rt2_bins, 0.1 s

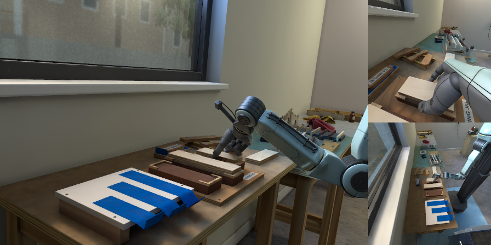R 576 -13 11, 54 -4 -84, -7 -100 0, 43, tips 20 13 149, 20 95 150, 8 54 76, -13 51 68. Base. Camera 162 986 304, 49 -85 -18, -86 -51 8

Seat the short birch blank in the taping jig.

0 128 128 128 128 128 128 146 128 130 128 128 128 128 128 127 130 128 129 128 128 128 128
